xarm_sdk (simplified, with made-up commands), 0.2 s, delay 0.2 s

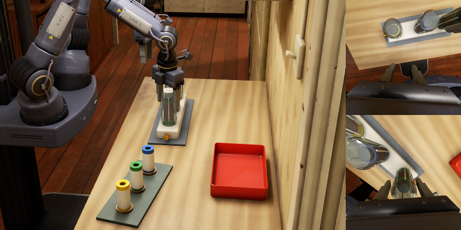R 480 -82 130, 0 0 -100, 77 -64 0, 69. L 374 116 211, 0 0 -100, -26 -97 0, 46. Base. Camera 700 -1549 839, -12 88 -46, 99 13 -1
right.set_servo_cartesian([480.3, -81.8, 129.6, -179.9, 0.0, 50.3])
right.set_gripper_position(533)
left.set_servo_cartesian([373.7, 115.9, 210.5, 179.8, 0.1, -15.0])
left.set_gripper_position(353)
base.move(0.0, 0.0, 0.0)

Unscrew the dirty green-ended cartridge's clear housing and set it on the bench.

right.set_servo_cartesian([480.3, -82.0, 129.6, -179.8, 0.1, 14.4])
right.set_gripper_position(224)
left.set_servo_cartesian([373.7, 116.0, 210.5, 179.8, 0.1, -15.0])
base.move(0.1, 0.0, 0.0)
